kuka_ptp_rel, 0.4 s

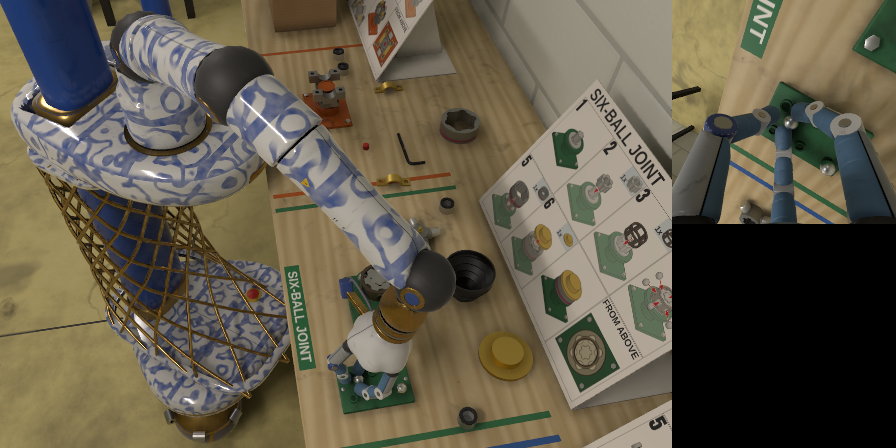R joints 27 64 19 61 -32 72 -37, 576 -227 27, -25 -18 -95, 78 54 -31, 15, tips 0 -13 146, 15 8 148, -14 8 147. Torso joints 589. Base. Camera 751 -594 867, -32 56 -77, 87 49 0

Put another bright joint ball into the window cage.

PTP_REL {A1 4.10, A2 -5.43, A3 4.80, A4 6.16, A5 -0.18, A6 -1.63, A7 -2.53}
GRIP(12.6)
